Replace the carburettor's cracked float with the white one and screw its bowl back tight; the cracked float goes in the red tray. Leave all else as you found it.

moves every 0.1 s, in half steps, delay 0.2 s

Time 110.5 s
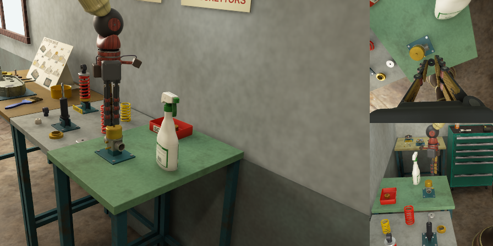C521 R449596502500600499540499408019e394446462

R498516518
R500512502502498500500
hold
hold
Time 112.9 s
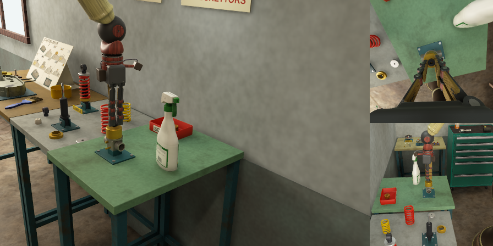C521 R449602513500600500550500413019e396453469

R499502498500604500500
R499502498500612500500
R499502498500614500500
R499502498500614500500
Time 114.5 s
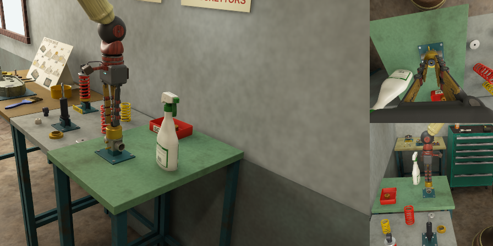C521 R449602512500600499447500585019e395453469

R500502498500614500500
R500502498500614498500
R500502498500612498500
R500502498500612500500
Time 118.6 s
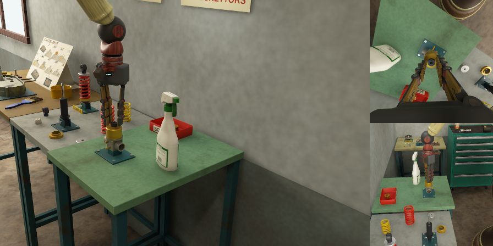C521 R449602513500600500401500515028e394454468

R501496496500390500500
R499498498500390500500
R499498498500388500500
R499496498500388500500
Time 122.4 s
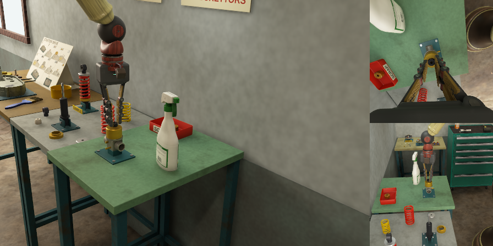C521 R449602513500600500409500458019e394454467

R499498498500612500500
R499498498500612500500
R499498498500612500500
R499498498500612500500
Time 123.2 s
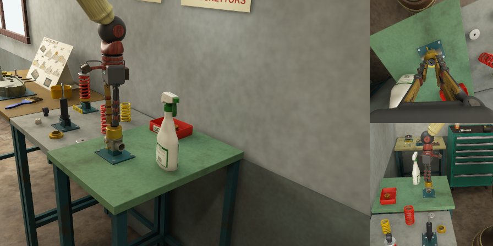C521 R449602512500600499466501594019e394454467

R499498498500612500500
R499498498502612500500
R499498498500612500500
R499498498500612500500
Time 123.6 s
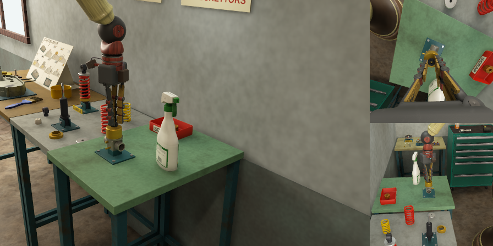C521 R449602512500600500547500589019e394455467

R500498498500612500500
R500498498500610500500
R500498498500610498500
R500498498500610500500
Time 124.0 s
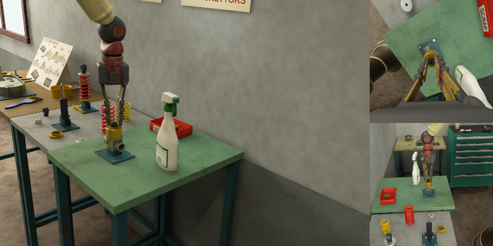C521 R449602512499600500597501525019e394455467

R500498498500598500500
R500498498500580498510
R500498498500546498509
R500498498500516500500
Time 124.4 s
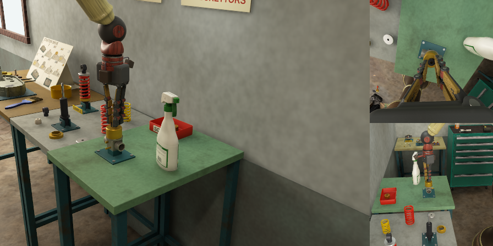C521 R449602513499600500586500449019e394455467

hold
hold
hold
hold
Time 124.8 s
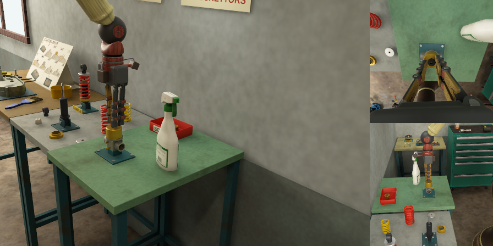C521 R449602513499600500574500433027e394455467

hold
hold
R499498498500468500500
R499498498500434500500
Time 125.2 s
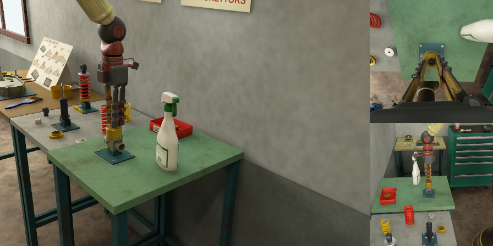C521 R449602513500600500574500433028e394455467

R499496498500410500500
R500496498502396500500
R501496496502390500500
R501496496500388500500
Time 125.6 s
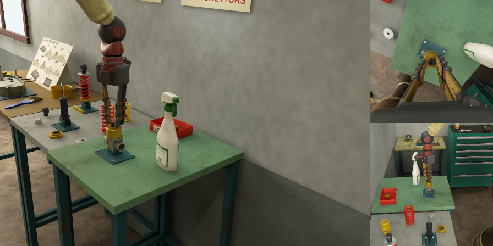C521 R449602513500600500598500478028e394455467

R499496498500388498500
R499496498500390500500
R499496498500390500500
R500496498500388500500
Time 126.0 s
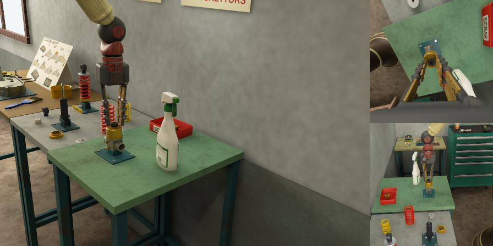C521 R449602512500600500582500557028e394455467

R500498498500388500500
R500498498500388500500
R499496498500388500500
R499496498500388500500
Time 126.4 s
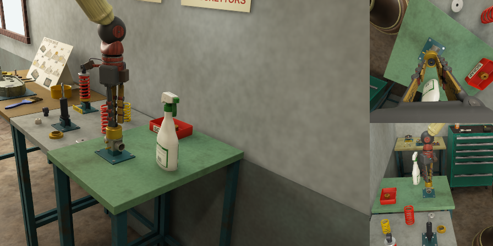C521 R449602513500600500514500599028e394455467

R499496498500390500500
R500498498500390500500
R500496498500388500500
R499498496500388500500
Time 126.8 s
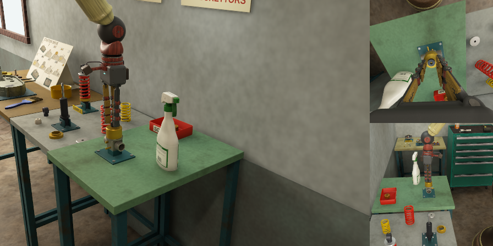C521 R449602513500600500429500570028e393455467

R499496498500388500500
R499496498500390500500
R500496498500390500500
R499498498500388500500
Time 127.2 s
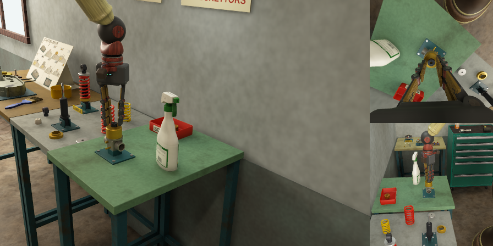C521 R449602513500600500400500505028e393455467

R499498498500388500500
R499498498500388500500
R500496498500388500500
R500496498500390500500
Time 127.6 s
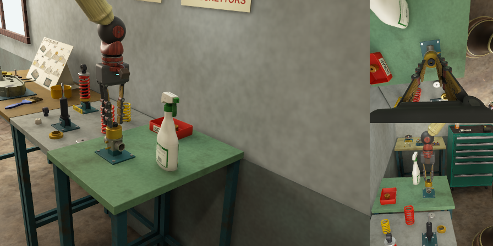C521 R449602513500600500429500430028e393455467

R499496498502390500500
R499496496502390500500
R499496496500402500500
R500496498500420498500
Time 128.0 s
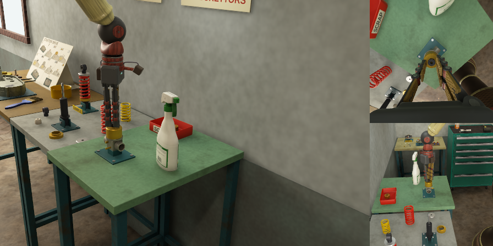C521 R449602513500600500503500400028e393455467

R499498498500454500500
R499496498500484500500
hold
R500496498500500500484
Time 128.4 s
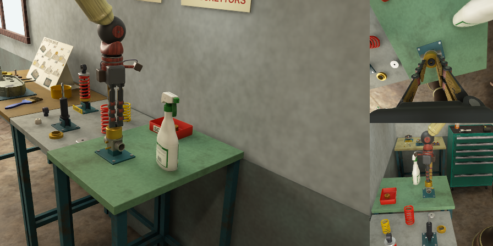C521 R449602512500600500550500413028e393455467

hold
hold
hold
hold
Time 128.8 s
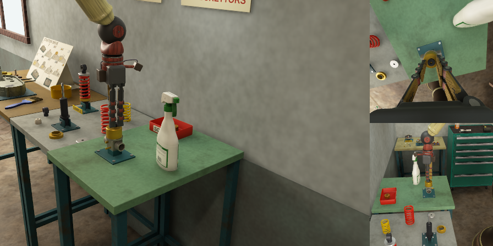C521 R449602513500600500550500413028e393456467

hold
hold
hold
hold
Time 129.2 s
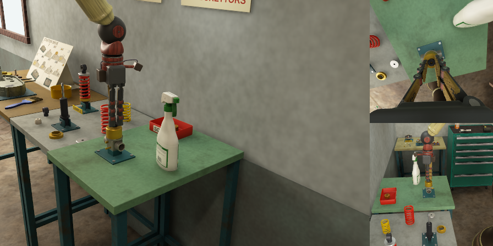C521 R449602513500600500550500413020e393456467

R499496496500500500490
hold
hold
hold
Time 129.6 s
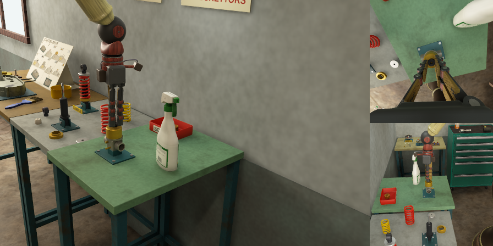C521 R449602513500600500550500413019e393455467

hold
hold
hold
R499496496502532500500
R499496496502566500500
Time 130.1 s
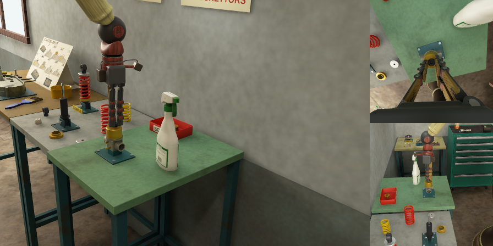C521 R449602513500600500550500413019e393455467

R499496496500592500500
R499498498500606500500
R499498498500612500500
R499498498500612500500
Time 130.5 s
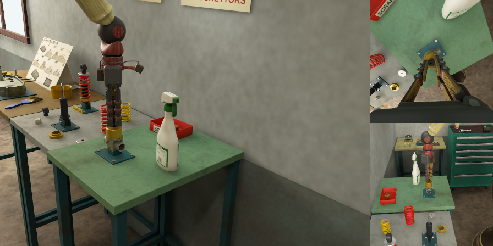C521 R449602513500600500511500401019e393455467

R499498498500610500500
R499498498500610500500
R499498498500612500500
R499498498502612500500
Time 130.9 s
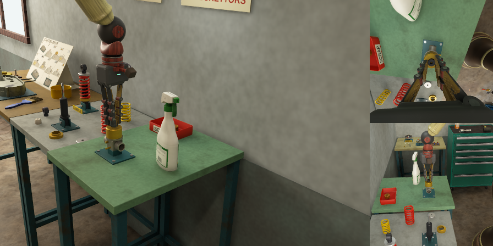C521 R449602513500600500434500425019e393456467

R499498498502612500500
R499498498500612500500
R499498498500610500500
R499498498500610500500
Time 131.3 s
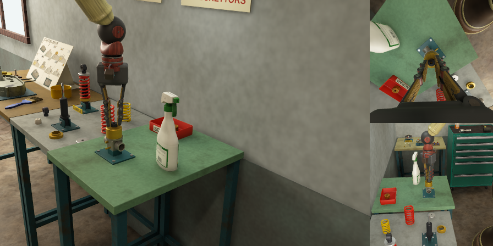C521 R449602512500600500400500498019e393456467

R499498498500612500500
R499498498502612500500
R499498498502612500500
R500498498500612500500
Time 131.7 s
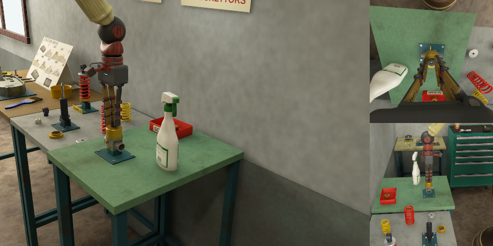C521 R449602512500600499431500572019e393456467

R500498498500612500500
R500498498502610500500
R500498498502610500500
R500498498500612500500
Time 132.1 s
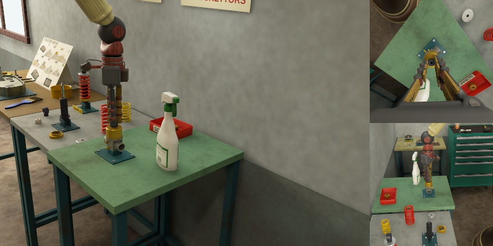C521 R449602512500600499507501600019e393456467

R500498498500612500500
R500498498500612500500
R500498498500612500500
R500498498500612498500
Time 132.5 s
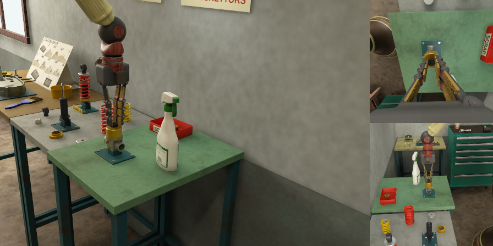C521 R449602513500600500578501563019e393456467

R501498496500610498500
R501498496500608500500
R499498496500598500500
R499498496500580498510
